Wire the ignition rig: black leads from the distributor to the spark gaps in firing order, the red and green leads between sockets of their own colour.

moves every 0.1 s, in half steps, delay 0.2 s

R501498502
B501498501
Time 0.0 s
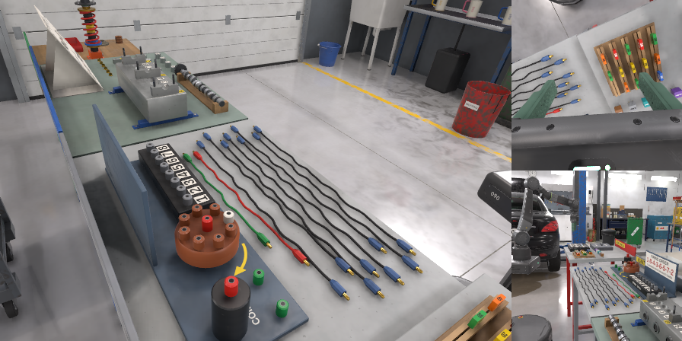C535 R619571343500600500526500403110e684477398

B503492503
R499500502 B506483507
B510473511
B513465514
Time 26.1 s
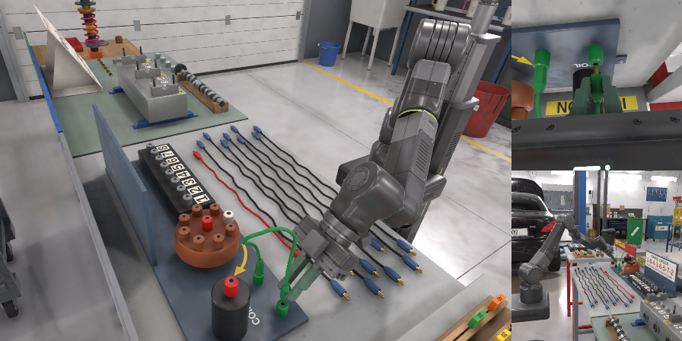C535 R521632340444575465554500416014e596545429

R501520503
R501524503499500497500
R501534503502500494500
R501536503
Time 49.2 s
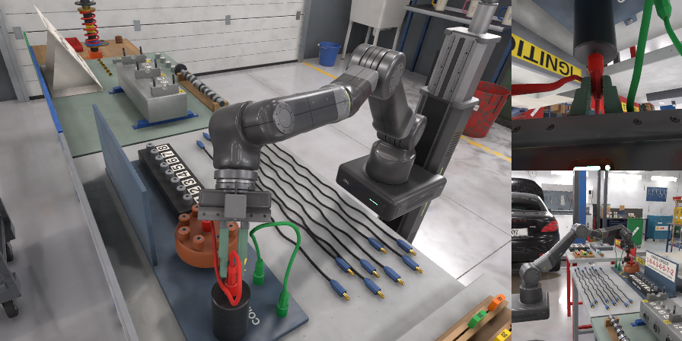C535 R497612333501574433600502504014e568560431

R502494504
hold
hold
R501494506500500500510
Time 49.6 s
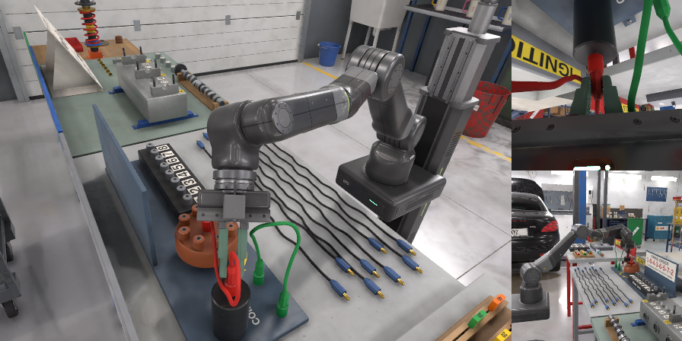C535 R497612333502575434600501504014e568560431

R501494506500500500508
hold
hold
hold
hold
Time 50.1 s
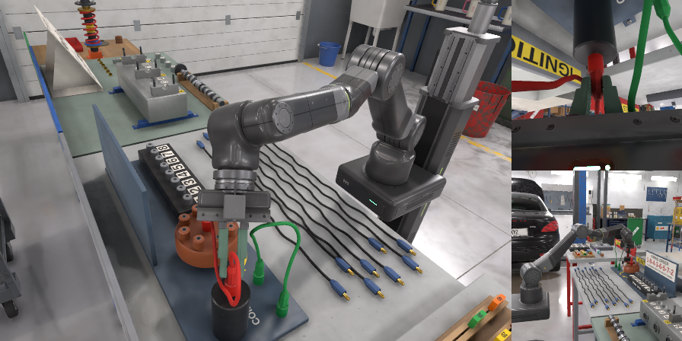C535 R497612333502576434600501504022e568560431

R500494507
R501480517
R507464540504498501500
R516450570512496501500
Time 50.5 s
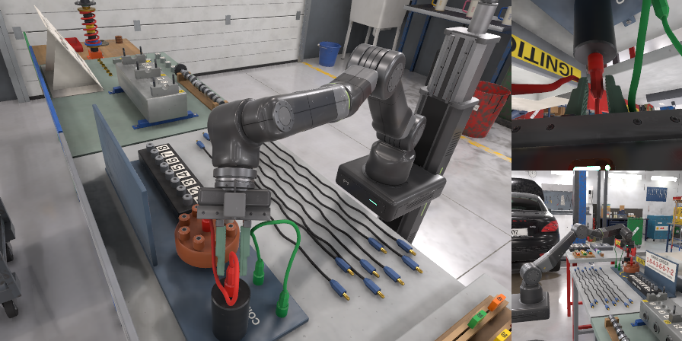C535 R497611333502576435600501504022e568559432

R530454599523494501500
R549474619534490503500
R565500627541486503500
R572520631544486505500
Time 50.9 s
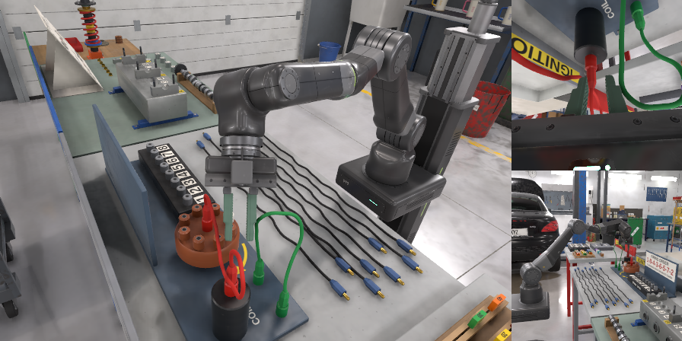C535 R500602347503581441600501507022e572550439

R561532636546484506500
R542538643548484508500
R516542647547486509500
R490542649547486509500
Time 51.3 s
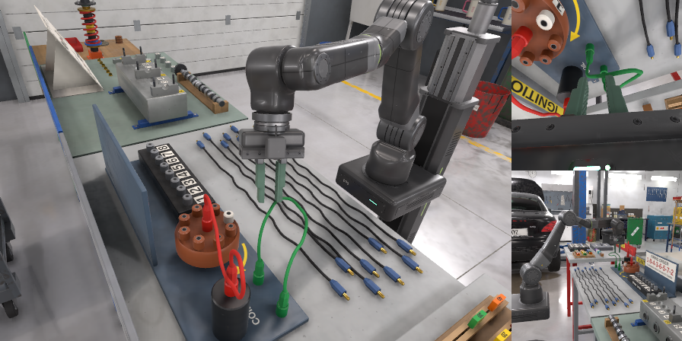C535 R514605374504595469598501517022e584536450

R470538648547484512500
R452536646546484514500
R442534642545486515500
R432532640545486515500
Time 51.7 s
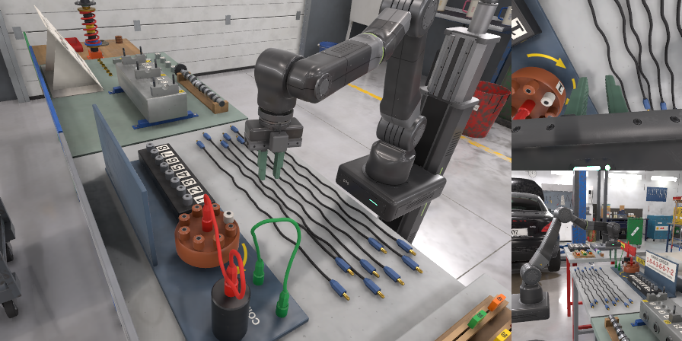C535 R512614405498600502596501528022e586532456

R427530636547486516500
R423530634544484520500
R423530631543484521500
R421528630543484521500
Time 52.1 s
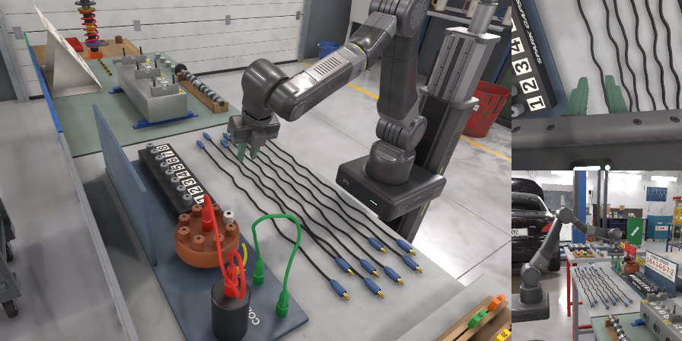C535 R499620434486594532592501538022e581533459

R423532624541486522500
R427538617537486520500
R440536595528488516500
R459530566518492512500
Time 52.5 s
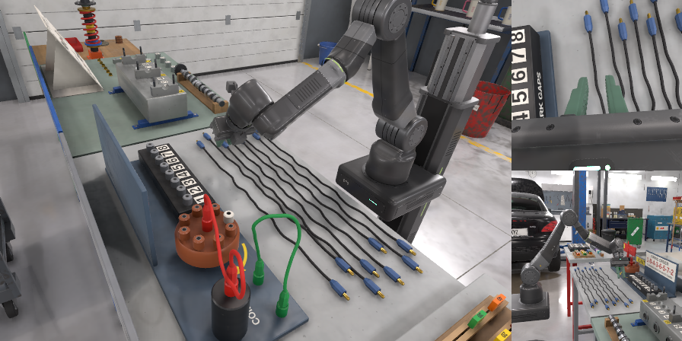C535 R482627462469577556588501548022e573537462

R476520537510496507500
hold
R498502503
hold
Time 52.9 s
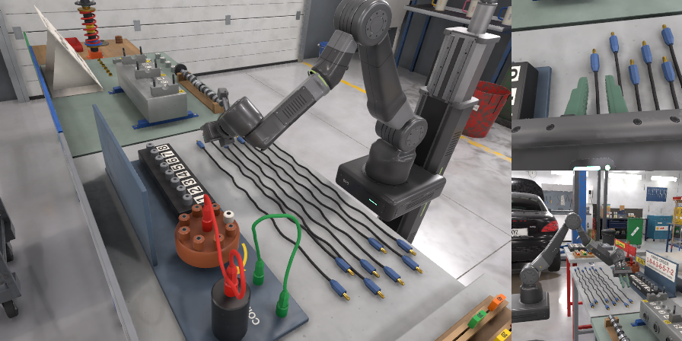C535 R473633477459565564585500553022e565541465

hold
hold
R503498499
R502498497
hold
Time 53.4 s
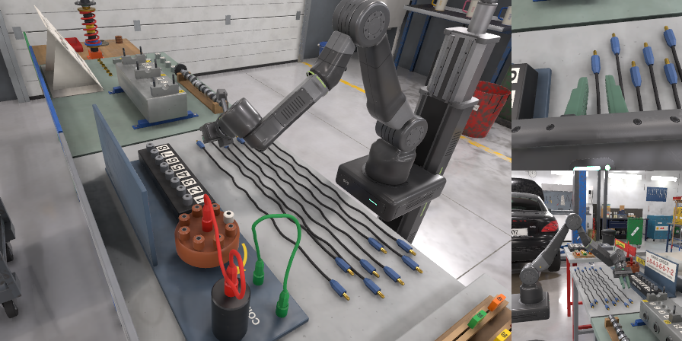C535 R472634477459565564584500554022e564541465

hold
hold
R495508511
R486520524
R476536539502498501500
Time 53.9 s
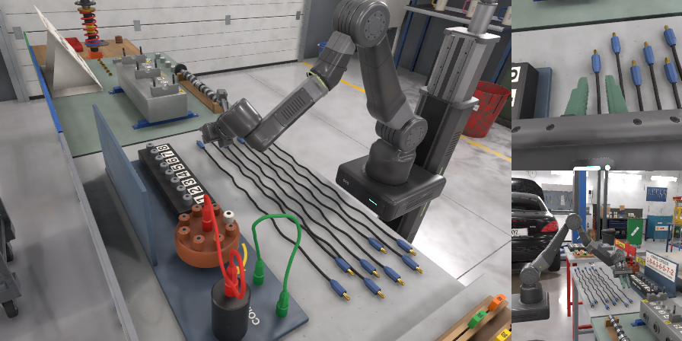C535 R472634477459565564584500554022e564541464

R470544549
R471544548
R476534539
R485524526
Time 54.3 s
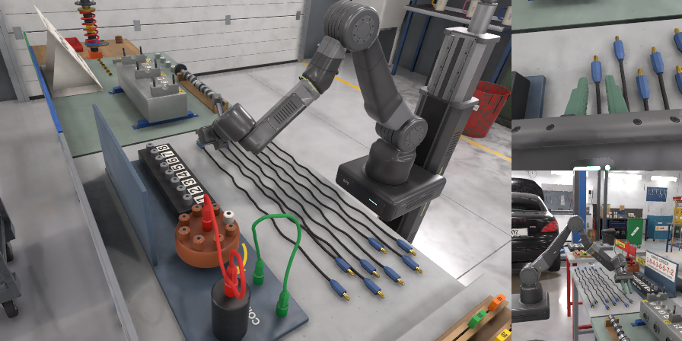C535 R467641484458564565584500554022e558545467

R492512516
R497504508
R501500503
hold
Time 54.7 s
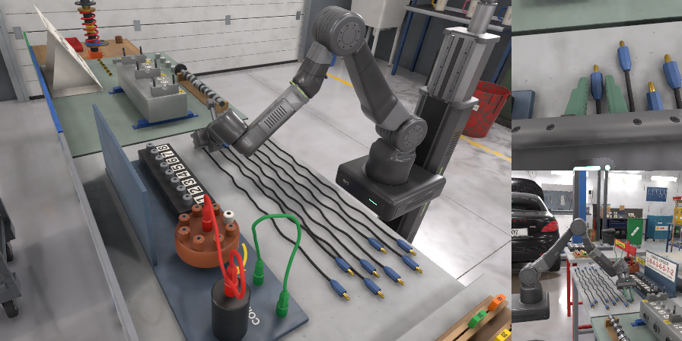C535 R463647490458564565584500554022e553549469

R503498499500500500477
hold
hold
hold
hold
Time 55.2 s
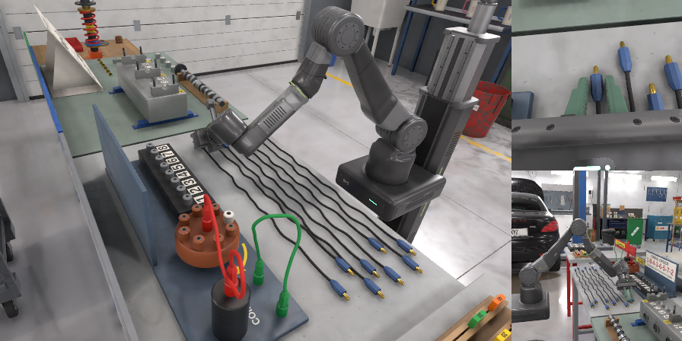C535 R463647491458564565584500554022e553549470

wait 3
R503486499494504498500
R506472499489510495500
R508458496478522490500
R508450488467534485500
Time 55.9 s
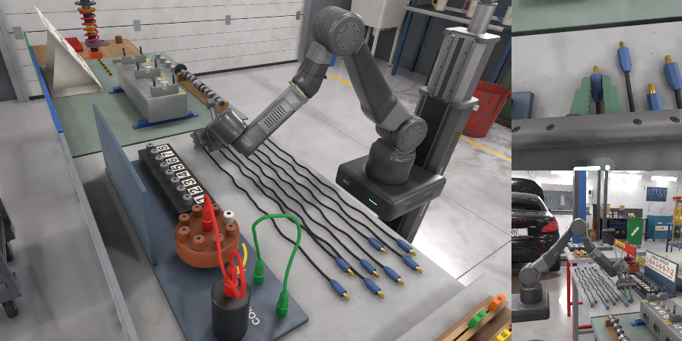C535 R463646491459565564585500553014e553548470

R504450476456540483500
R500456464452542482500
R498462453449544486500
R493464445449544490500
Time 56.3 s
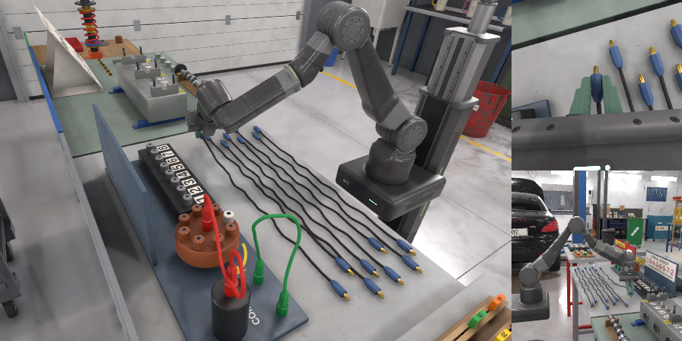C535 R464637488479582554594502533014e556546471

R491466441447544496500
R488470439447544501500
R483472438449544505500
R480472436450544507500
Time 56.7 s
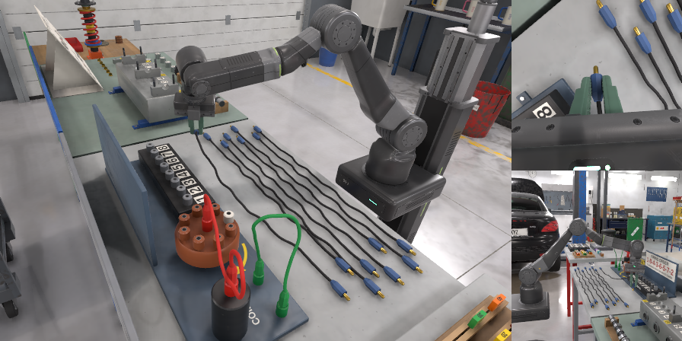C535 R462629477498597523600501501014e552548474

R477472437451546513500
R475470440450546517500
R472472441451546523500
R466474442454544527500
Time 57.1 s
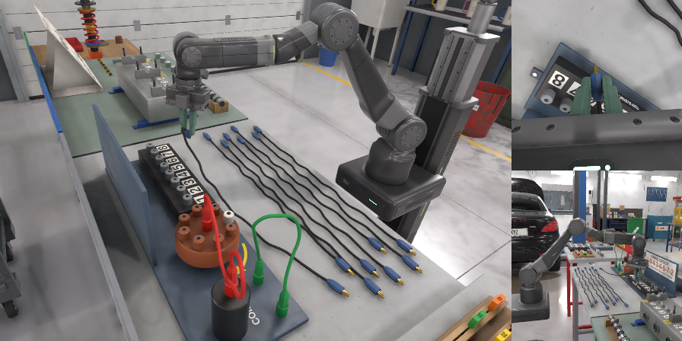C535 R458623464494599487595501468014e552547478

R462480446457544529500
R458488451462542528500
R462502460473532523500
R469518470483522518500
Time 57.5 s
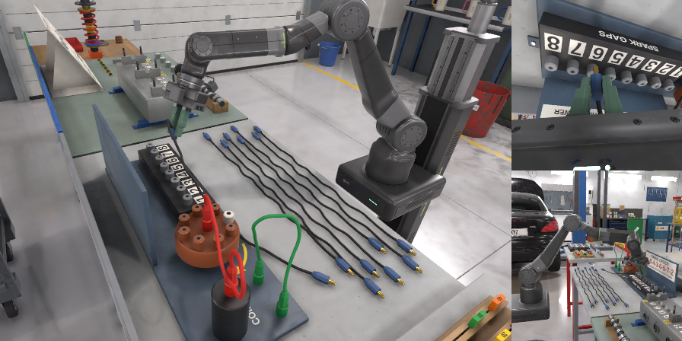C535 R450618451469586460580501440014e558541480

R481524482491512511500
R494520491
R501510498
hold
